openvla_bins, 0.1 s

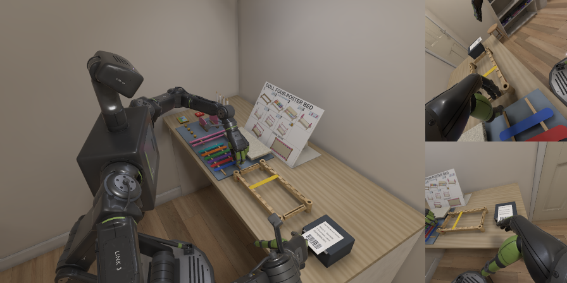R 179 276 736, -28 17 95, 95 -7 29, 96, tips 15 -12 123, 21 106 124, 4 106 125, -13 107 122, -28 104 102. L 109 85 1194, 8 82 57, -46 -47 75, 20, tips 15 -30 124, 24 -64 125, 6 -65 125, -10 -40 66, -22 -39 59. Base. Camera 839, -7 -82 -57

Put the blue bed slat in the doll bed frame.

128 128 128 128 128 128 255 128 128 128 128 128 128 128 128 128 128 128 128 128 128 128 118 127 140 128 127 128 53 128 128 128 128 128 128 128 128 128 128 128 128 128 128 128 128 128 128
